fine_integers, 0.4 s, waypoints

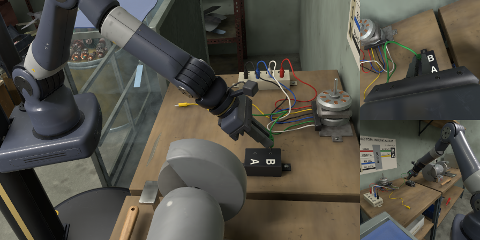R 627 -333 78, 63 -18 -76, -28 -96 -1, 11. Camera 449 -1005 647, -1 82 -57, 98 -9 -15
62742,-33340,7802,28349,-4025,10517,1120

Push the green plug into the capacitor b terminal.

62674,-33165,6871,28341,-4034,10553,22
